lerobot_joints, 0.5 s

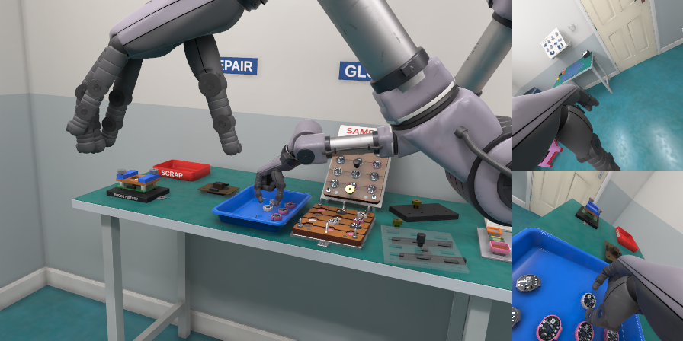R joints 9 24 68 2 -48 38, 502 -530 33, 0 0 -100, 80 -59 0, 20, tips 15 22 124, 23 71 126, 5 43 74, -11 40 66, -27 37 60. L joints 34 -2 107 -2 -103 -1, 579 259 347, 0 0 -100, -100 0 0, 96, tips 15 12 123, 26 -105 124, 5 -106 125, -16 -106 122, -40 -102 103. Torso joints 552. Base. Camera 475 636 421, 6 -97 -25, -100 -7 4
{"right_j1.pos": 9.3, "right_j2.pos": 24.2, "right_j3.pos": 68.1, "right_j4.pos": 2.2, "right_j5.pos": -47.7, "right_j6.pos": 37.9, "right_grip.pos": 21, "right_thumb_x.pos": 14.9, "right_thumb_y.pos": 22.0, "right_thumb_z.pos": 124.1, "right_index_x.pos": 22.6, "right_index_y.pos": 71.1, "right_index_z.pos": 125.8, "right_middle_x.pos": 5.0, "right_middle_y.pos": 43.3, "right_middle_z.pos": 74.4, "right_ring_x.pos": -11.3, "right_ring_y.pos": 39.9, "right_ring_z.pos": 66.3, "right_little_x.pos": -27.0, "right_little_y.pos": 37.4, "right_little_z.pos": 59.5, "left_j1.pos": 33.5, "left_j2.pos": -2.4, "left_j3.pos": 106.8, "left_j4.pos": -2.5, "left_j5.pos": -103.3, "left_j6.pos": -0.7, "left_grip.pos": 100, "left_thumb_x.pos": 15.0, "left_thumb_y.pos": 12.0, "left_thumb_z.pos": 123.1, "left_index_x.pos": 25.9, "left_index_y.pos": -105.4, "left_index_z.pos": 124.4, "left_middle_x.pos": 5.0, "left_middle_y.pos": -106.2, "left_middle_z.pos": 125.3, "left_ring_x.pos": -16.1, "left_ring_y.pos": -106.3, "left_ring_z.pos": 121.7, "left_little_x.pos": -39.7, "left_little_y.pos": -102.0, "left_little_z.pos": 103.2, "t1.pos": 552.2, "forward.pos": 0.0, "left.pos": 0.0, "turn_left.pos": 0.0}

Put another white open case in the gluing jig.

{"right_j1.pos": 10.4, "right_j2.pos": 23.2, "right_j3.pos": 63.9, "right_j4.pos": 1.1, "right_j5.pos": -44.4, "right_j6.pos": 37.8, "right_grip.pos": 11, "right_thumb_x.pos": 14.9, "right_thumb_y.pos": 27.0, "right_thumb_z.pos": 124.1, "right_index_x.pos": 21.3, "right_index_y.pos": 61.5, "right_index_z.pos": 124.9, "right_middle_x.pos": 5.0, "right_middle_y.pos": 43.3, "right_middle_z.pos": 74.5, "right_ring_x.pos": -11.3, "right_ring_y.pos": 39.9, "right_ring_z.pos": 66.4, "right_little_x.pos": -27.0, "right_little_y.pos": 37.4, "right_little_z.pos": 59.6, "left_j1.pos": 33.5, "left_j2.pos": -2.4, "left_j3.pos": 106.8, "left_j4.pos": -2.4, "left_j5.pos": -103.3, "left_j6.pos": -0.7, "left_grip.pos": 100, "left_thumb_x.pos": 15.0, "left_thumb_y.pos": 12.0, "left_thumb_z.pos": 123.1, "left_index_x.pos": 25.9, "left_index_y.pos": -105.4, "left_index_z.pos": 124.4, "left_middle_x.pos": 5.0, "left_middle_y.pos": -106.2, "left_middle_z.pos": 125.3, "left_ring_x.pos": -16.1, "left_ring_y.pos": -106.3, "left_ring_z.pos": 121.7, "left_little_x.pos": -39.7, "left_little_y.pos": -102.0, "left_little_z.pos": 103.2, "t1.pos": 552.2, "forward.pos": 0.0, "left.pos": 0.2, "turn_left.pos": 0.0}
